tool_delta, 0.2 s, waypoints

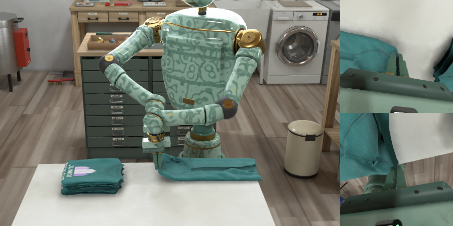R -47 956 1881, 4 100 0, -100 4 -1, 5. L -42 957 1740, 6 100 0, -100 6 -1, 4. Base. Camera 1803, 0 38 92, 100 -1 0

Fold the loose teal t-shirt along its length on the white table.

R500497487496500500497 L500497488496500500497 B500500500
